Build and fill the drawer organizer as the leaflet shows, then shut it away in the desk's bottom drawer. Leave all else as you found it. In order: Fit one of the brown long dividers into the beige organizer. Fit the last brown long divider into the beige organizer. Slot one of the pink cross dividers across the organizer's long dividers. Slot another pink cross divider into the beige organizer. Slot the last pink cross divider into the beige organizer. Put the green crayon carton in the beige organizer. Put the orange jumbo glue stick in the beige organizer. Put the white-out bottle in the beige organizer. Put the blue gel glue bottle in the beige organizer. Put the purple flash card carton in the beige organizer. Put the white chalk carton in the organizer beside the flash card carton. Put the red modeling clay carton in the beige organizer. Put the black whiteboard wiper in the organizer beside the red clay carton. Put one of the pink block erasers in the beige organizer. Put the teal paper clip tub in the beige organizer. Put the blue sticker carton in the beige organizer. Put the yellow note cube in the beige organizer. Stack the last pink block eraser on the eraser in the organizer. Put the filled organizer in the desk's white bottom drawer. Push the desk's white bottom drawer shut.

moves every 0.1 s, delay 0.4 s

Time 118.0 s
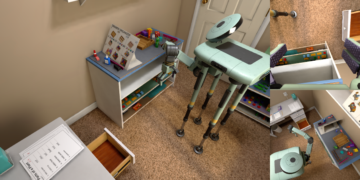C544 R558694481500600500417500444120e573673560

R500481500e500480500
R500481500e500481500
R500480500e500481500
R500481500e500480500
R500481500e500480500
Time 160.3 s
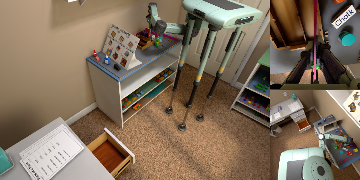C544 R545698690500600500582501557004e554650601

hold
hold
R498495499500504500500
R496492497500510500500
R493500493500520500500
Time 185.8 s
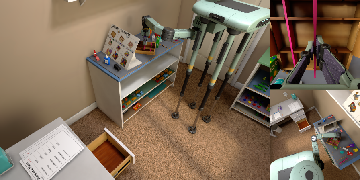C544 R529718656500600497401500517004e568654576

R500502502
R500502501501500500500
R500503500502500500500
R500503499503500499500
R500503499503500499500
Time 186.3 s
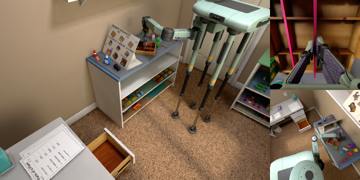C544 R529720656499600496401500517004e567655577

hold
hold
hold
R500502500
R500505500
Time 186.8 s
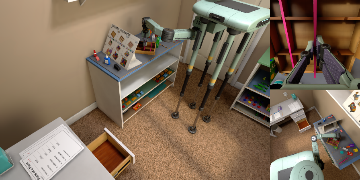C544 R529721656500600500401500517004e568657574

R500510500
R500512500
R500511500
R500507500
R500504500
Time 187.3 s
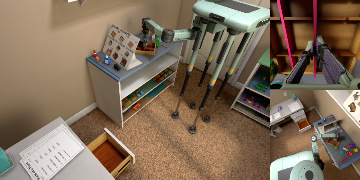C544 R529723656500600500401500517004e568658574

hold
hold
R500501500500500500511
hold
hold
hold
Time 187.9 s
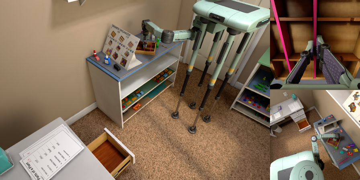C544 R529726656500600500401500517004e568659574

hold
hold
hold
hold
R500494500500500500512
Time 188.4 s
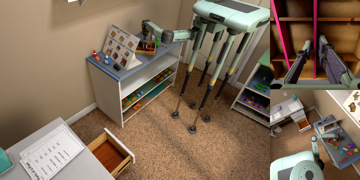C544 R529727656500600500401500517017e568659574

R500487500
R502477502500502500500
R506472507500505500500
R515475517500514500500e497491509
R525484527500523500500e493498514
R532493536500530500500
R537497541500534500500
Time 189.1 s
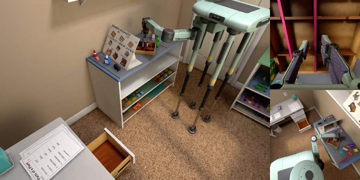C544 R531716658499600500403499522029e568655575

R539498543500536499500
R537499542500535499500
R537499544500536500500
R537499545500536500500
R537499544500535499500
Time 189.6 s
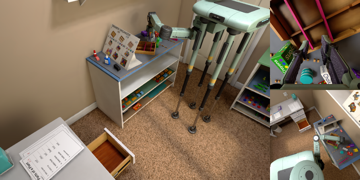C544 R547713676499600500427500568029e563654586

R537501542500535499500e492507544
R539503541501536500500
R541505540501535500500
R542507538500535500500
R543509536500535500500
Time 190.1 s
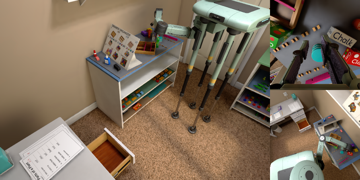C544 R567713699500600499484501599029e557655609

R541509532501532499500
R537509527501528499500
R527507520501521500500
R517504513500513500500
R507501506500505500500
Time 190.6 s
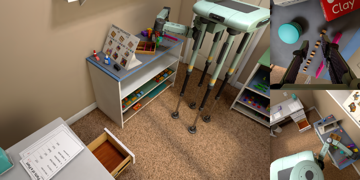C544 R589717719500600499547501588029e558658634

hold
R500500500
hold
R501500499
R504502496
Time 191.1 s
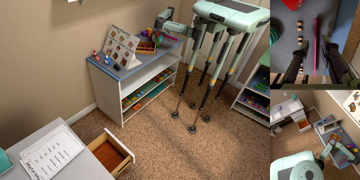C544 R598719725500600499565501576029e560659643

R509504492
R516507487500501500500e497507494
R520511483
R516515486
R509516491500500499500
R505513496
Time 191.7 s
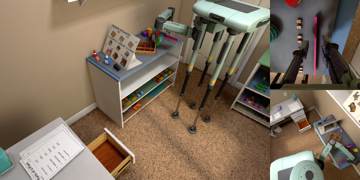C544 R602720721500600500565500576029e559660642

R502509499
R500505500
hold
hold
R500499500500500500471
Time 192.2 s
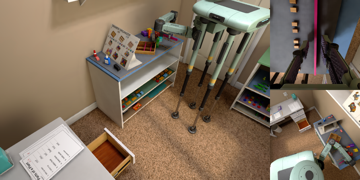C544 R607727717500600500566500575029e558664640

hold
hold
hold
hold
hold
